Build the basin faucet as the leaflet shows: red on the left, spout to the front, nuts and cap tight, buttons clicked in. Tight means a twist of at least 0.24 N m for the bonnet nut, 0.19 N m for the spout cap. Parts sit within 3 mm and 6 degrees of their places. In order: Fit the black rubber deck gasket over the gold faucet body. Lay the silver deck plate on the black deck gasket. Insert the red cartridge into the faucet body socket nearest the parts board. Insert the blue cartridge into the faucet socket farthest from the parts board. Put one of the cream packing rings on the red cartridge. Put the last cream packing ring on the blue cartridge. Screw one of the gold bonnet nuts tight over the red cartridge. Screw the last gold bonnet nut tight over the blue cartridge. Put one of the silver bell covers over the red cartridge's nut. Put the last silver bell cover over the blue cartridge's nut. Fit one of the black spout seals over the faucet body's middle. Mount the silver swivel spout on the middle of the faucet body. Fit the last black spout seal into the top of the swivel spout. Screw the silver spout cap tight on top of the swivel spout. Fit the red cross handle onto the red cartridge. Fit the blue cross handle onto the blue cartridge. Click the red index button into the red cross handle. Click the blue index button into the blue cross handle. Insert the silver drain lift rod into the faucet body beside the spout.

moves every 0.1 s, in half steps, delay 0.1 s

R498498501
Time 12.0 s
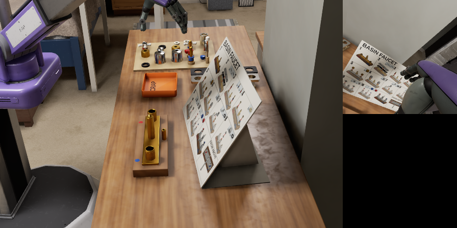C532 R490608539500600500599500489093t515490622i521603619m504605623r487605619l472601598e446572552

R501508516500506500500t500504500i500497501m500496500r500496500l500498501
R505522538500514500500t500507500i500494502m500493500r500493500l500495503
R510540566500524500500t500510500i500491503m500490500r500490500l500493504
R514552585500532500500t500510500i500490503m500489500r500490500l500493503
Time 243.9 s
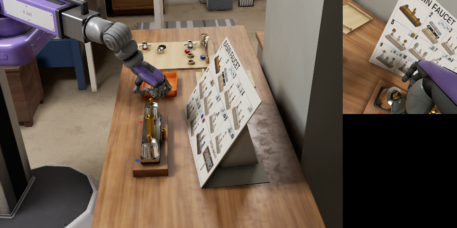C532 R476674560486599508598514488024t516518607i516577607m506536586r492531578l482532570e435619571

R489514615513468502500t500498500i500502499m500500501r500500501l500501502
R487514616514468504500i500502500l500500501
R487514616514468504500m500501501
R488516618513468502500
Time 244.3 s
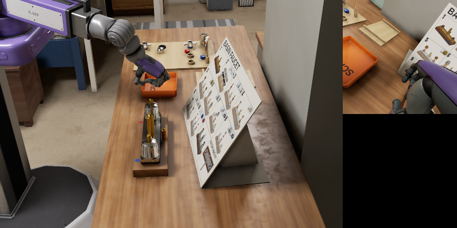C532 R474677584482598511598517511021t516520606i517576605m506536586r491531578l482532570e435622584

R487516616513468502500
R485516616515468502500
R485514615515470502500
R487514614515470502500
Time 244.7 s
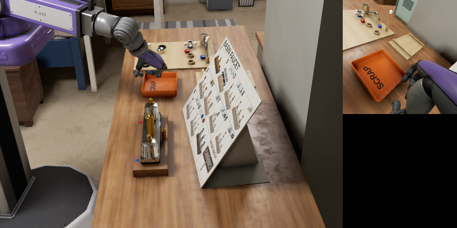C532 R471681607477596515592517534023t516519606i517577605m506536587r491531579l482532570e435625597

R487514616515470502500
R487516616517470501500
R485516616517470501500
R485516616517470501500
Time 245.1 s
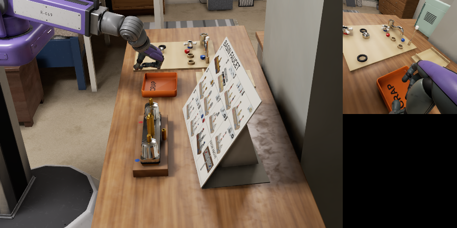C532 R469684630472594518583514554023t516519606i517577605m506536587r491531579l482532570e437629610

R487514614517472501500
R487514614516472499500
R486516612518472499500
R486526604516474499500
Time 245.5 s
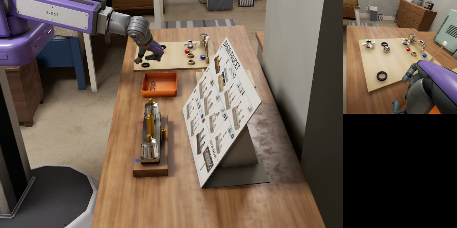C532 R466687654468592522570508571023t516519606i517577605m506536587r491531579l482532570e441634624

R490536588515478500500
R493542556510486499500
R497540526506494500500
R497526505
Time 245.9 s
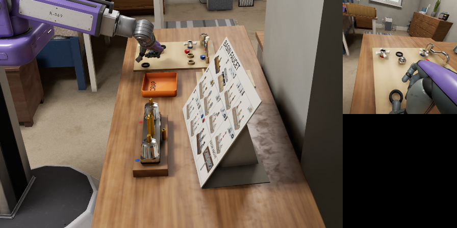C532 R464693672464590524558501581023t516519606i517577605m506536587r491531579l482532570e444642635

hold
hold
hold
hold
hold
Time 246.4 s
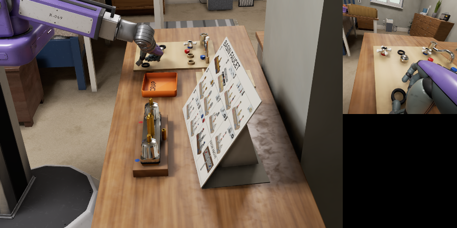C532 R463697672464590525558500581023t516519606i517577605m506536587r491531579l482532570e444645635

R499498498
R499498496
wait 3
R499512498
R499526498
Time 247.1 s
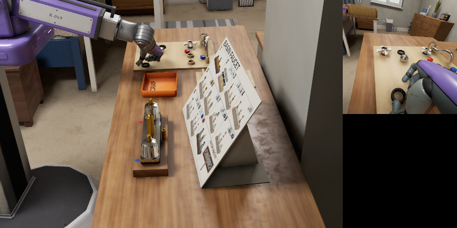C532 R463697672464590525558500581023t516519606i517577605m506536587r491531579l482532570e444645635

R499530498
R499526498
R499516498
hold
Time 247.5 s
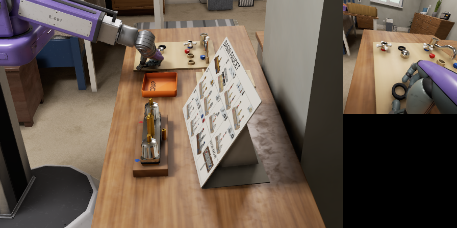C532 R464702672464590525558500581023t517519606i517577605m506536587r491531579l482532570e445650635

hold
Rt500503499i500497500
R498506501500502500500t500505498i500495500
hold
R498506499500498500500t500505499
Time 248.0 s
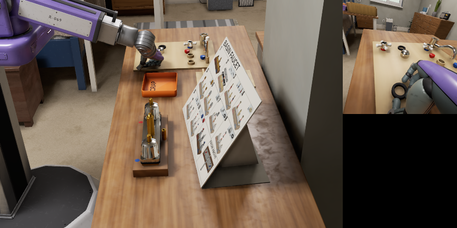C532 R464702672464590525558500581019t517523604i517576604m506536587r491531579l482532570e445650635

Rt500504500i500496501
hold
R498504499500500500500t500502500i500496501
Rt499498500i499501501
Rt500500499i500498500m500499498r500500498l501500499
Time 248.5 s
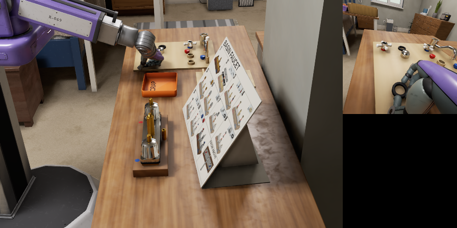C532 R464702672465590526557499582013t518526604i518573605m506536587r491531579l482532570e445650635

Rt500501499i500497499m500498496r500499496l502499496
Rm500498496r500499496
R497502497t500503500i500496500m500498496r500499496l501499496
R497496497m500498496r500499496l501499496
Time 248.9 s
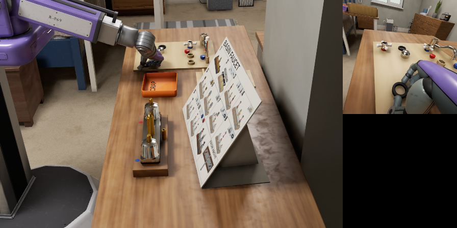C532 R464703672465590526557499582013t518526603i518572604m506535583r492530575l483531566e445650635

R498490499m500499496r500499496l501499496
R498484499t500503499m501499496r500499496l501500497
R499482498t500502499i500498500m501499496r500499496
R499482498m500500497r500500497
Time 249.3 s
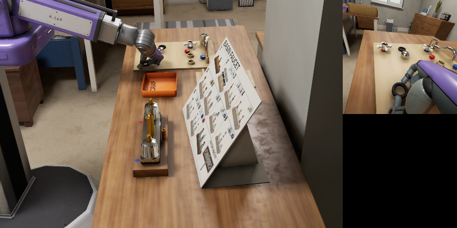C532 R463701672464590525558500582011t517526604i517572605m507533578r492529571l483530562e444649635

R499484498m500501499l500501501
R498488501m500501501l500501502
Rr500501499
hold
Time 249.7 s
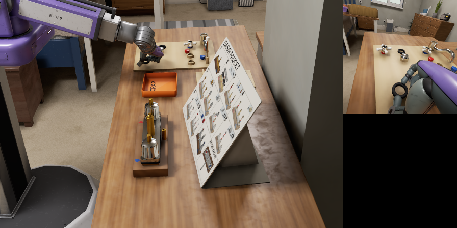C532 R463698672464590525557500582012t517526604i517572605m507533577r492529570l483531562e444646635

hold
R502476485498504501500
R507454467498510499500
R513446436495520495500
R521456411492528494500
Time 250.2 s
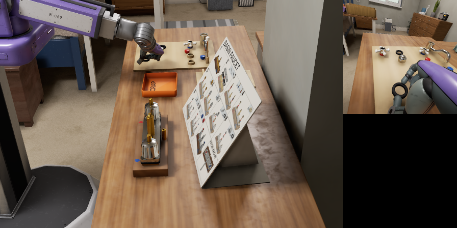C532 R464694669465590525560501580012t517526604i517572605m507534577r492530570l483531562e444642633

R526466393490534494500
R526474387490534494500i501496499
R526478385492536494500t500503499m500500499r500500498
R527480384492536494500t500504499m500500498r500500497l501500499
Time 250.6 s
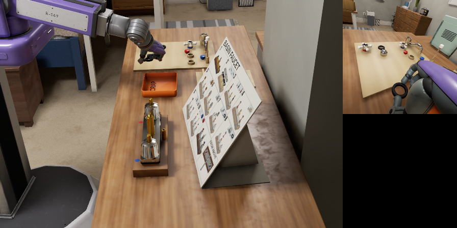C532 R469686650474593527576502565012t517526604i517572605m507534577r492530570l483531562e439635620

R526480385493536496500i501496498m500499497r500499496
R526480385493536496500i500496498r500499496l501500498
R524480385494538493500m500499498r499500496
R520480386494538493500
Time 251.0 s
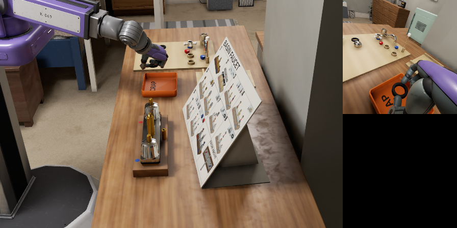C532 R475682627484595528590502544011t517526604i518571605m507533574r492529568l483531560e436631605

R514480388496538495500
R512480388496538495500
R511480391498538494500
R509480392498538494500
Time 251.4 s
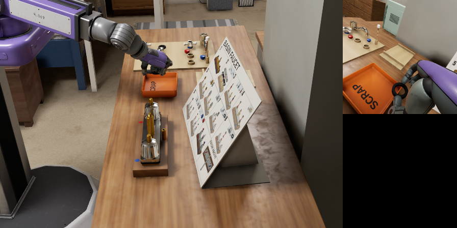C532 R479678605495596529598499520011t517526604i517571605m507532573r492529567l483531559e433628592

R503480393501538496500
R500480392501538496500
R497480393503538495500
R495480393505538495500
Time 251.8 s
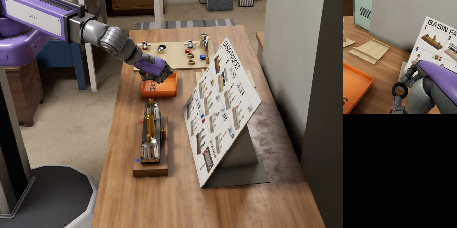C532 R480674583506595530600495493011t517526604i517571605m507532573r492529567l483531559e429625580

R491480394505538495500
R489480395505538495500
R488480398507538496500
R488480398507536496500
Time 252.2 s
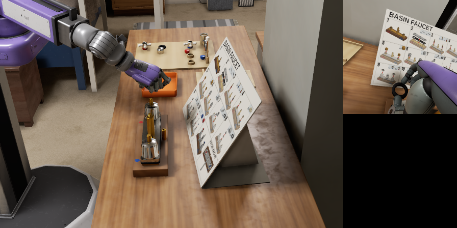C532 R479670562517594530594493468011t517526604i517571605m507532573r492529567l483531559e424624569

R488482398509536495500
R488486398509536495500
R489504410510532497500
R491524426508526498500
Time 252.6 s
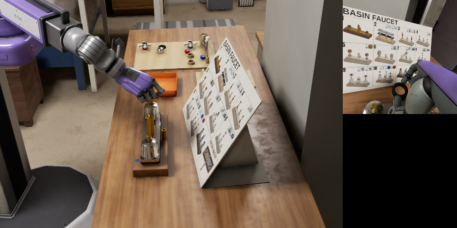C532 R477666541528591531583493445011t517526604i517571605m507532573r492529567l483531559e421622556

R495538454504518499500
R497540482
R498526499
Rt500503499i501498500
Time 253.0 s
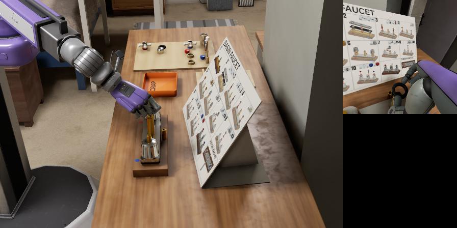C532 R476673531533589531575495434011t517526604i517571605m507532573r492529567l483531559e421628550

Ri500498500m500501502r500500501l500500503
Rm500501503
Rt500502499m500501504r500500502l501500504
Rl501500503
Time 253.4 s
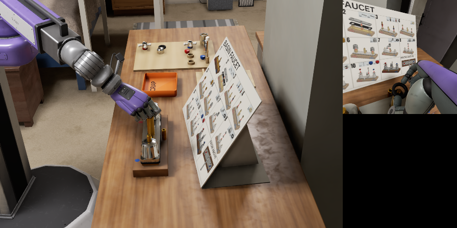C532 R476674531533590530575495434011t517526604i517572605m507533575r492529568l483531560e420629550

hold
R501500502
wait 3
R498502501
R498506501499500498500
R498508501
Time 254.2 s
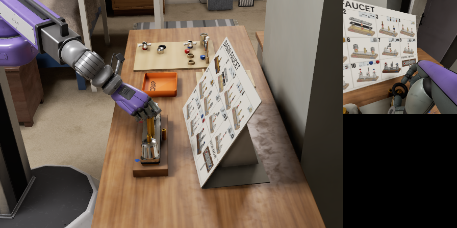C532 R476674531533590530575495434012t517526604i517572605m507533578r492529570l483531562e421629550

R500510500
R500510500
R500510500
R498506501
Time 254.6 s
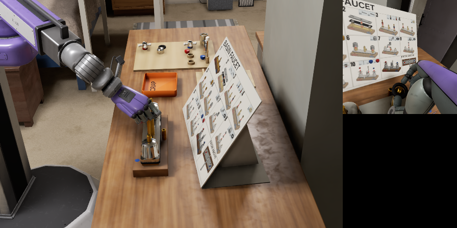C532 R476676531533589530575494434012t517526604i517572605m507533578r492529570l483531562e420631550

hold
hold
hold
R500518500
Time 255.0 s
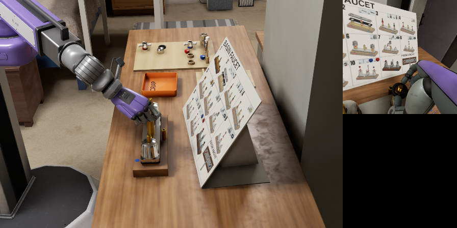C532 R476677531533589530575494434012t517526604i517572605m507533578r492529570l483531562e420632550

R500538500
R500550500
R498550501
R499546502
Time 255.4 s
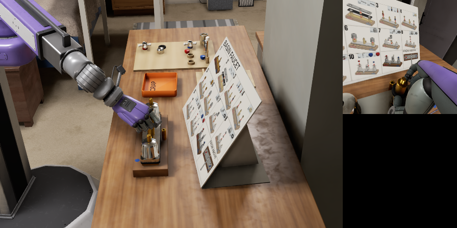C532 R476685531533589530575494434012t517526604i517572605m507533578r492529570l483531562e421637550

R498540501
R500524500
R500508500
hold
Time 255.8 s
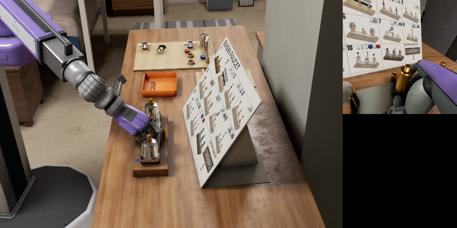C532 R476692531533589530575494434012t517526604i517572605m507533578r492529570l483531562e421644550

hold
R500500500500502500500t499501500i500498499r500500499l500500501
Rt500500501i500499500r500500499l499500500
Rt500499500i500501500r499500500l501500500
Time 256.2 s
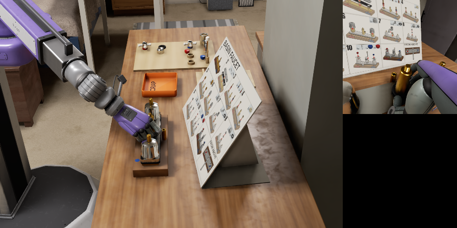C532 R476692531534589530575494434012t517526603i517572605m507533578r492529570l483531562e421644550

R501500502500498500500r500500501l501500500
Rt500498500i500502500r501500500
R498496501r500500499
R498474501t499494503i499505500r499500500
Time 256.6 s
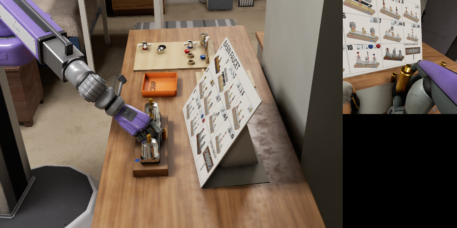C532 R476692531533589530575494434014t518525603i517573605m507533578r492529571l483531562e421644550

R498446501t499494503i500504500m500501505r499501503l500500502
R500424500i500502500m499502507r500500504l499501504
R500418500m499502507r500500504l500501505
R500428500r500501503l500502504
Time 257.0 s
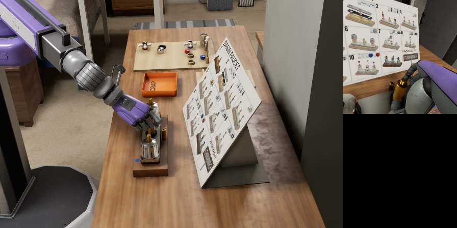C532 R476681531533589530575494434022t517519606i517577605m506535583r492530574l482531565e420636550

R499448502m500501502r500501503l500501502
R499474502m500501501l500501502
R500490500l500500503
R500498500m500500501r500501501
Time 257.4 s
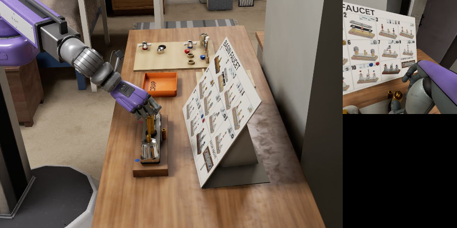C532 R476672531533589530575494434023t517519606i517577605m506536586r492531577l482532568e420627551

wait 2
Ri500501502m500501501
Rt501495506i500507509m499506511
Rt502486512i502517513m498523527
Rt499478514i504521511m499551534
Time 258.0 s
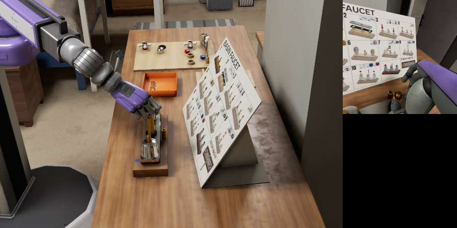C532 R476672531533589530575494434026t517518608i517579609m506538590r492532578l482532570e420627550

Rt496478509i506517504m501558523
Rt499486503i505509500m502540510
Rt501493500i503504499m502522499
Rt501497500m501509499
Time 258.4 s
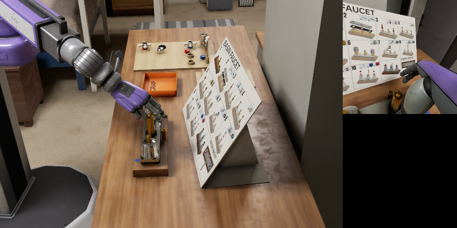C532 R476672531533589530575494434091t515493622i522602619m506596624r492532578l482532570e420627550

Rt499499500m500505499
R501494512498496499500t498505500i500497501m500496500
R507482531495490497500t499509500i500494502m500492500
R516480562491482496500t500511500i500491503m500489500
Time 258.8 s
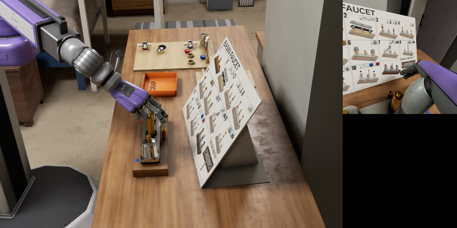C532 R477672532533589530576494435093t515492622i523603619m506603623r492532578l482532570e420627551

R524490593487474497500t500511500i500492502m500489500
R530500614484466496500t500511500i500493502m500489500
R531502618484464494500t500511500i500493501m500489500
R532502620484462494500t500508500i500491501m500494500
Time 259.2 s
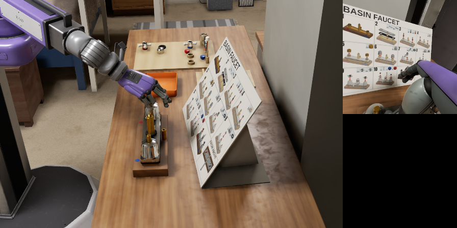C532 R481670548530591527585487449071t515506622i523593622m506589623r492532578l482532570e422626563

R532502620484462496500t500506500m500495500
R532502620484462496500i500494500m500496500
R531502618486464496500t500498500i500496500
R531502618486462496500t500499500i500496500
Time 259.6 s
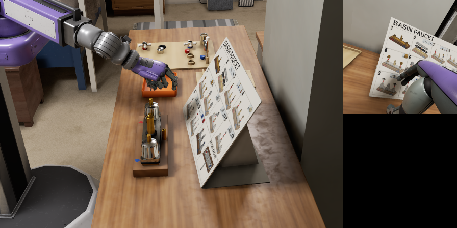C532 R487670572526594524595480475053t515515622i523583623m506581623r492532578l482532570e427627578

R531502616486462496500t500501500
R531502618487462498500m500498500
R531504618487462498500t500509499i500495500m500494499r500499497l501500498
R532504620487462498500t499500500i501500500m500500499r499500500l500500501
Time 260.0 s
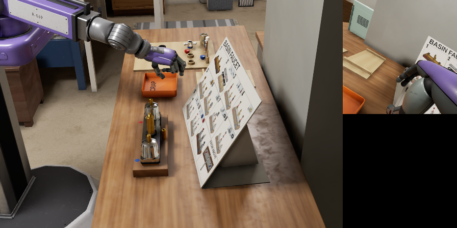C532 R493671595523595520597477502050t516515622i523580623m506579623r492532578l482532570e433627592

R531502618489462497500t499499500m500502500
R531502618489462499500t500497500i500502500r500500501
R533502617489460499500t500499500
R533502615489460499500
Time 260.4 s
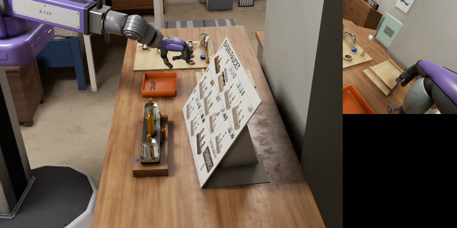C532 R500672619519597516593477529048t515516622i524579623m506579623r491531579l482532571e442627607

R531502618490460501500
R531502618490462501500
R531502618492462500500
R531502618492460500500
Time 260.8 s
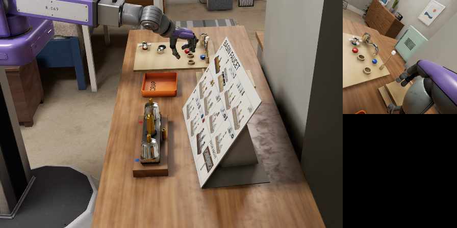C532 R506673643514598512581481555049t515516622i524579623m506579623r492531579l482532571e454626622

R531502618492460502500
R534502619492460502500
R533502615492462502500
R533502615492462502500
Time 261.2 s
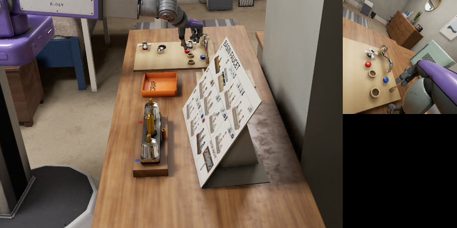C532 R512674667510599509564487576049t515516622i524579623m506579623r492531579l482532571e467625638

R531502618492460502500
R531502618495460504500
R531502618495460504500
R533500617495460504500
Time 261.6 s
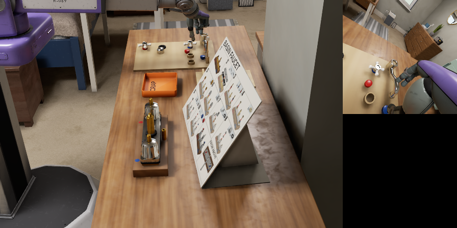C532 R519675690506600505541493591049t515516622i524579623m506579623r492531579l482532571e483624657

R533500615495462504500
R529506610495464504500
R526518601495466505500
R519530576497474505500
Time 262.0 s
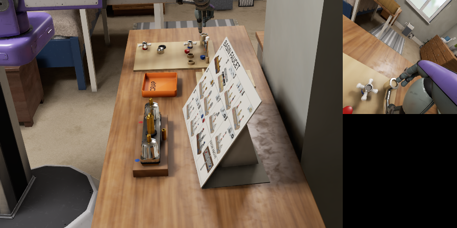C532 R525676714502600501515499599049t515516622i524579623m506579623r492531579l482532571e499624679

R512538542501486502500
R502530514
R498514501
R498502499500500500500
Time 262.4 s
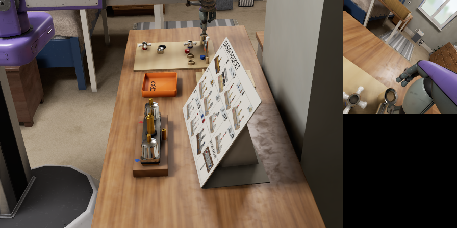C532 R528683725500600500503500600049t515516622i524579623m506579623r492531579l482532571e507630689

hold
hold
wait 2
R497494497
R496494495
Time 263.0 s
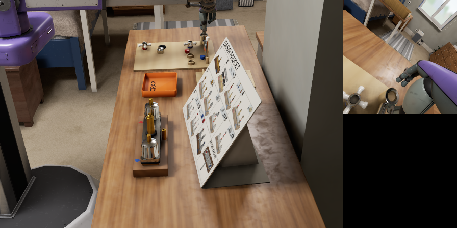C532 R528684725500600500502500600049t515516622i524579623m506579623r492531579l482532571e507631689

hold
hold
hold
R500512500
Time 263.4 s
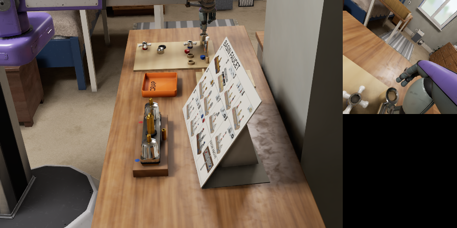C532 R528683724500600500503500600049t515516622i524579623m506579623r492531579l482532571e507630689

R500526500500498500500
R498530501
R498524499
R498514499
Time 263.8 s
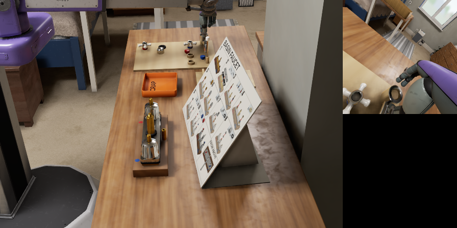C532 R528688725500600500502500600049t515516622i524579623m506579623r492531579l482532571e508634689

hold
hold
hold
R498496499499502498500t500503500i500497500m500496500
Rt500505500i500496500m500495500
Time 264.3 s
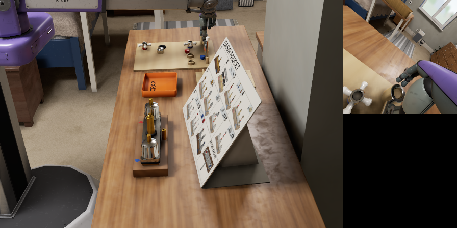C532 R528690725500600500502500600049t515516622i524579623m506579623r492531579l482532571e508636689

Ri500496500m500495500
R499498498502498499500i500495500m500495500
Rt500502500i500494500m500495500
Rt500503500i500494500m500495500
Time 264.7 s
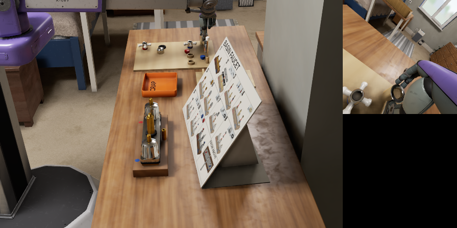C532 R528690725500600500502500600038t515520622i524573623m506572623r492531579l482532571e507636689

Rt500504500i500494500m500495500
Rt500501500i500497500m500499500
Rt501511497i499494499m500495498r500499498l501500499
R497496497t502522493i499489497m499490496r500499496l502499497
